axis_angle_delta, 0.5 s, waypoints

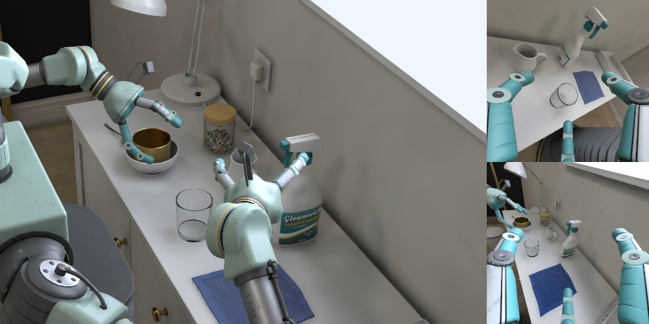R 450 -84 344, 58 75 -32, 70 -66 -28, 142, tips 0 -82 147, 71 41 147, -71 41 147. L 438 314 211, 62 -60 -50, 4 -62 79, 115, tips 0 66 147, 57 -33 147, -57 -33 147. Camera -116 -1036 1149, 40 72 -57, 89 -45 6

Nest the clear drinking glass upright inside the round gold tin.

right position: 0.0 0.0 0.0; rotation: 0.64 -0.76 0.12 0.1
left position: 1.2 -6.5 -6.4; rotation: -0.50 0.84 -0.20 20.9; gripper: 11.6; thumb: 0.0 0.0 0.0; index: 0.1 0.0 0.0; middle: -0.1 0.0 0.0
